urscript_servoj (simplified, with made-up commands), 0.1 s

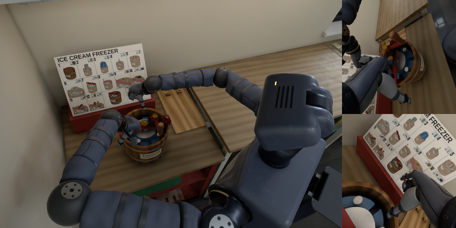R joints 75 24 -81 80 43 -72 65, 672 -92 218, 1 1 -100, 100 -8 1, 69, tips 15 -11 123, 15 104 124, 6 44 74, -10 40 66, -21 39 60. L joints 105 36 -115 98 113 -45 -44, 528 87 249, 16 15 -98, 3 99 15, 69, tips 15 10 123, 15 -104 124, 6 -44 74, -9 -40 66, -21 -39 60. Torso joints 725. Base. Camera 101 396 1063, 36 -51 -78, -76 -64 6
right: servoj([1.3153, 0.4236, -1.4057, 1.4035, 0.7513, -1.2627, 1.1331])
right: rq_move(71)
right: set_thumb([0.015, -0.011, 0.123])
right: set_index([0.015, 0.104, 0.124])
right: set_middle([0.006, 0.044, 0.074])
right: set_ring([-0.010, 0.040, 0.066])
right: set_little([-0.021, 0.039, 0.060])
left: servoj([1.8291, 0.6228, -2.0114, 1.7128, 1.9727, -0.7869, -0.7675])
left: rq_move(72)
left: set_thumb([0.015, 0.010, 0.123])
left: set_index([0.015, -0.104, 0.124])
left: set_middle([0.006, -0.044, 0.074])
left: set_ring([-0.009, -0.040, 0.066])
left: set_little([-0.021, -0.039, 0.060])
set_torso([0.725])
set_base([0.000, 0.000, 0.0000])

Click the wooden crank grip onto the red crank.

right: servoj([1.3135, 0.4192, -1.4051, 1.3984, 0.7469, -1.2652, 1.1407])
right: set_ring([-0.010, 0.041, 0.065])
left: servoj([1.8427, 0.5553, -2.0305, 1.7373, 1.9246, -0.8219, -0.7559])
left: set_middle([0.006, -0.043, 0.075])
left: set_ring([-0.010, -0.040, 0.066])
set_base([0.000, 0.000, 0.0003])
